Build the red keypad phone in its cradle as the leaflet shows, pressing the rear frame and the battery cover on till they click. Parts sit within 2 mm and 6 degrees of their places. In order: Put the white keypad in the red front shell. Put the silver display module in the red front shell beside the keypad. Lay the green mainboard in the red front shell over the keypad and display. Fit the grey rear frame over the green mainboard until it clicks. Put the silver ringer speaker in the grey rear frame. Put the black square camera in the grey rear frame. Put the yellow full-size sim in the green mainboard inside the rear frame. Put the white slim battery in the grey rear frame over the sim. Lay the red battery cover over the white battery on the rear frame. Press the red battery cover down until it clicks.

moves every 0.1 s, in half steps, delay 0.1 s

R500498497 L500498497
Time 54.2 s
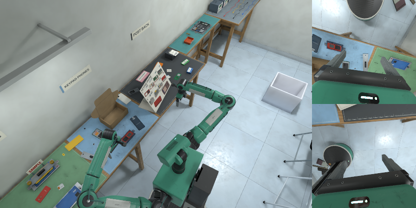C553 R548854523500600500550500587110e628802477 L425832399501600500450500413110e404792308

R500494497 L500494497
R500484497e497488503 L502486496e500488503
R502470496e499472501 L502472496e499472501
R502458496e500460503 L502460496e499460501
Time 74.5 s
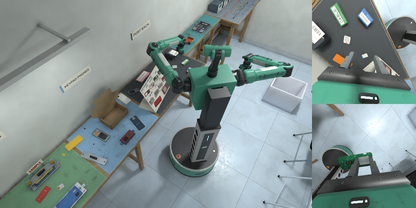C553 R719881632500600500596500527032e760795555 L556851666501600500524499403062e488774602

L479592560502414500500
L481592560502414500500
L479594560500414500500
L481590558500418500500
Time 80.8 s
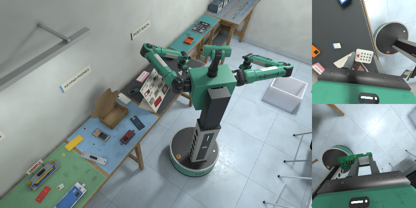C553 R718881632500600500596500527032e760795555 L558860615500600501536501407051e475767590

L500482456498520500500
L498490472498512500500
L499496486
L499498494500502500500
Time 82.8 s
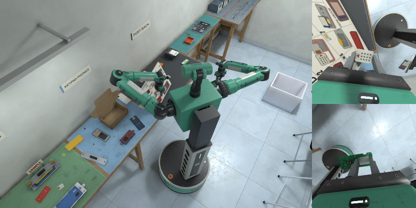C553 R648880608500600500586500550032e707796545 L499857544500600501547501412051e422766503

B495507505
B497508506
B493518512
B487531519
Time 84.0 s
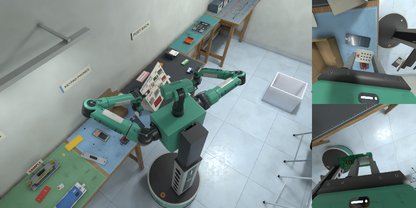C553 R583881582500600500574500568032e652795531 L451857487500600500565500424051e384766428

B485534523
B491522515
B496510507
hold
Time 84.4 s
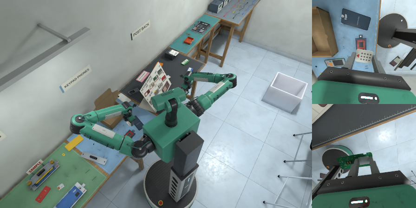C553 R565880572500600500569500572032e640796527 L440857468500600501569501428051e377766410

hold
hold
hold
L495498491500500500500
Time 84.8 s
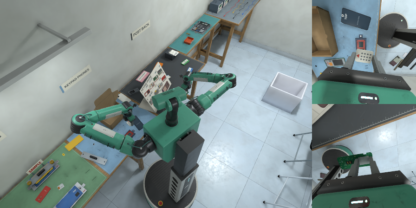C553 R566881573500600499569501572032e640795527 L441857470500600500569500428051e377766410

L498498495
hold
hold
hold
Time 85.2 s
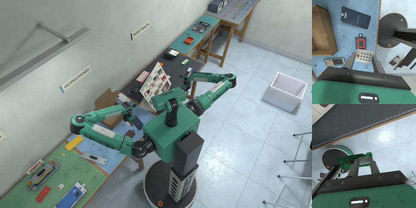C553 R566881573500600500569500572032e640795527 L440857470500600500569500428051e378766411

L495512493500512500500
L489528490500526500500
L482550487500544500500
L477568482500560500500
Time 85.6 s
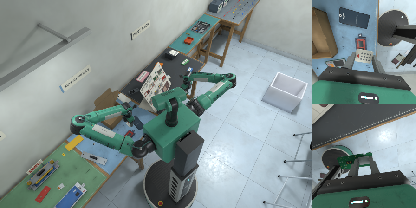C553 R566881573500600500569500572032e640795527 L439861469500600500559500419051e376770410

L472582480500574500500e488544497
L468586478502582501500
L467580475501586503500e486554487
L468574474499586502500e483564476
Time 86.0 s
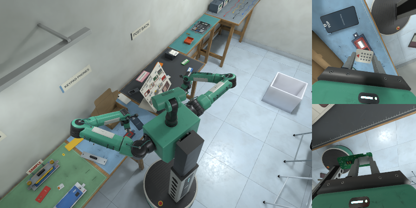C553 R566881573500600500569500572032e640795527 L433879465500600501507501400051e373780408

L472564475499578502500e483566470
L476556480500568500500e487556472
L481548484500554500500e494542484
L486546487500540500500e496538489
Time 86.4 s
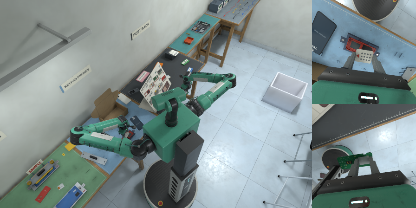C553 R566881573500600500569500572032e640795527 L427892461500600501454500411051e370792402

L495536493500522500500e495540491
L497524496e500534496
L500512496e499516497
Le500504500
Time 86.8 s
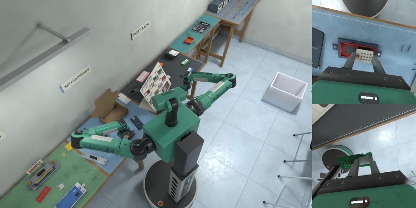C553 R566881573500600500569500572032e640796527 L426900460500600500441500419051e370799401

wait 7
L499500497
hold
hold
hold
L498506495
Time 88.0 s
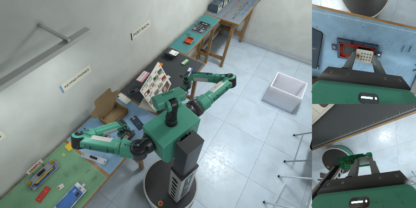C553 R566881573500600500569500572032e640795527 L426900460500600500442500419051e370799401

L498510495
L500512496
L499510497
L499508497
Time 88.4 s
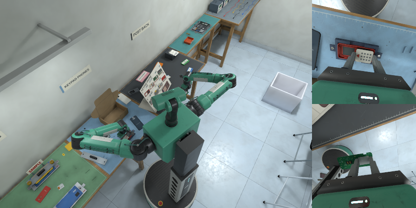C553 R566881573500600500569500572032e640795527 L426902459500600500442500419051e370800401

L499504497
hold
L501500498
hold
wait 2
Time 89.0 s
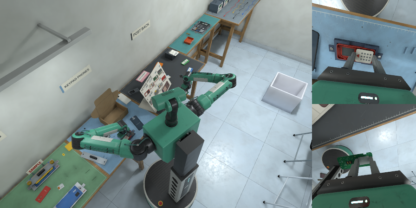C553 R566881573500600500569500572032e640795527 L426903460500600500442500419051e370801401

hold
hold
L500498496
L500496496
hold
L501498498
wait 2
L499498497
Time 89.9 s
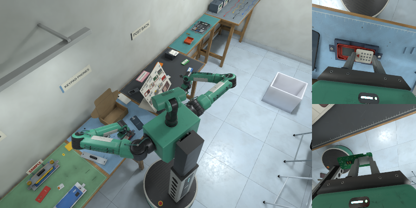C553 R566881573500600500569500572032e640795527 L426903459500600500442500419051e370800401

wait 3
L501500498500500500507
hold
hold
L499498497
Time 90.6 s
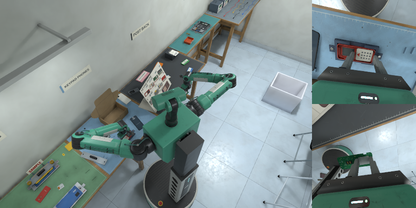C553 R566881573500600500569500572032e640795527 L426903459500600500442500419058e370800401

hold
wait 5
R499486497500502500500 L499486497502498501500
R499472497500504500500 L495470496502496501488
R502462496500506500500 L481454493500484500500
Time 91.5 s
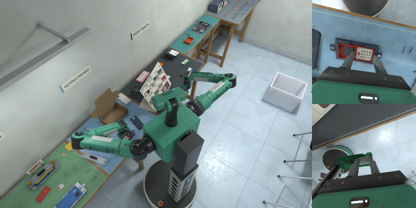C553 R566878573500600499570501571032e641794527 L425900459500600501443501418047e369799399

R502460496500506500500 L464446492500466500500
R499466497500506500500 L437446488500446500500
R499478497 L413454483500432500500e494474420
L400462481500426500500
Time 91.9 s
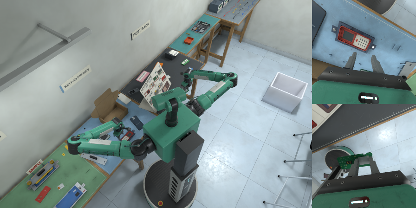C553 R566872573500600499573501568032e641792526 L415890458500600501470500405046e368795390

L400466481500428500500
L410472484500434500500
L421476484500442500500
L435482487500454500500
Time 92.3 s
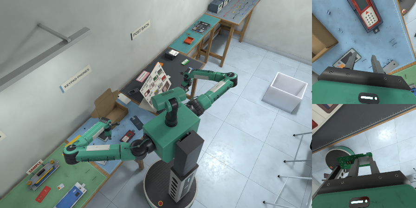C553 R566872573500600499573501568032e641791526 L393883454500600500526500403046e369792371

L449486491502464501500e503492479
L468490493502476501500
L482492496500484500500
L493496497
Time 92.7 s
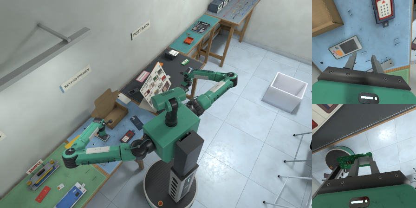C553 R566872573500600499573500568032e641791526 L385880453500600500545500411046e369791367

hold
hold
B500501501
B499508506
B497520514
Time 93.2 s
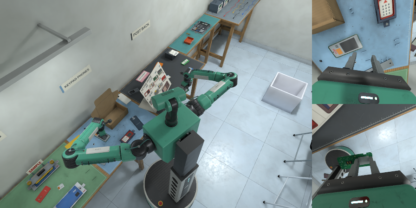C553 R565872573500600499573501568032e640791526 L384880453500600500546500411046e369791365

R496494494501500498500 B495534524
B492546533
B491555539
B490560543
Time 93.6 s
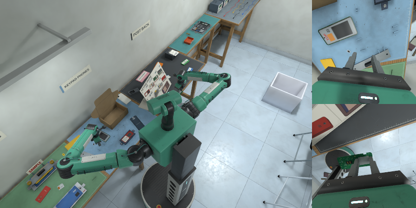C553 R541872563500600499567500574032e616792521 L371880429500600500553500415046e361791336

B490559543
B490556541
B492548535
B494537528
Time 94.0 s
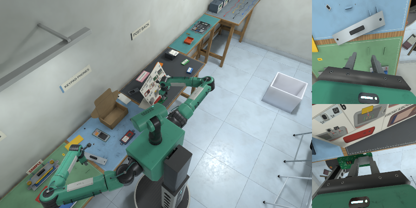C553 R505871543501600500558500582032e587792512 L353881389500600501563500423046e355791299

B496524518
L505496507499500502500 B498510508
hold
hold
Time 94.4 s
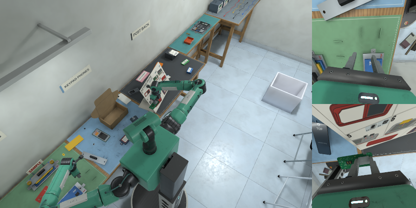C553 R494871536501600500554500584032e579792510 L348881375500600501567501425046e355791289

hold
hold
hold
hold
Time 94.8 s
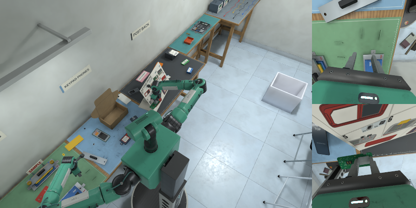C553 R494872537501600500554500584032e579792510 L349880376500600500567500425046e355791289

hold
hold
L487500494
L466504487
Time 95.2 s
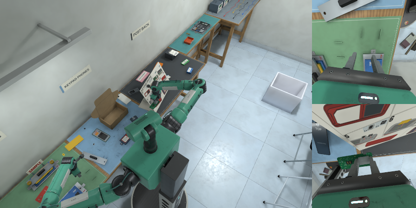C553 R494872537501600500554500584032e579792510 L348880376500600500567500425046e355791289

L441512477
L423520467
L408528457
L402534454500500500500
